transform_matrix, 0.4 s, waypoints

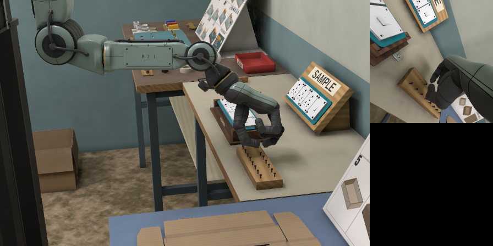R 560 -55 42, 10 -42 -90, 97 23 0, 0, tips 22 44 129, 24 69 131, 8 52 90, -14 49 79. Base. Camera 528 -1388 619, -10 93 -36, 99 9 -4
matrix: -0.211 0.972 0.101 0.560 0.876 0.234 -0.423 -0.055 -0.435 -0.001 -0.901 0.042; gripper: 0.000; thumb: 0.022 0.044 0.129; index: 0.024 0.069 0.131; middle: 0.008 0.052 0.090; ring: -0.014 0.049 0.079
base: 0.000 0.000 0.000

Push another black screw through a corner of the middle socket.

matrix: -0.210 0.972 0.104 0.560 0.874 0.234 -0.426 -0.054 -0.438 0.002 -0.899 0.039; middle: 0.007 0.052 0.090
